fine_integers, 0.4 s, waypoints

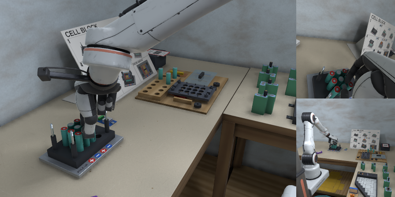R 650 82 78, 10 8 -99, 77 -64 3, 7, tips 24 46 154, 25 87 157, 9 62 98, -14 59 84, -31 57 76. Base. Camera 173 497 469, 51 -74 -44, -83 -56 0
64994,8225,7827,-28120,-13239,-1904,677,2400,4644,15441,2496,8655,15690,899,6245,9776,-1396,5869,8397,-3143,5706,7583,0,0,0

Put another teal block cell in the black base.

65038,7872,9429,-28119,-13236,-1900,671,2409,4699,15442,2477,8687,15690,880,6218,10038,-1390,5819,8903,-3000,5622,7993,2,-3,1
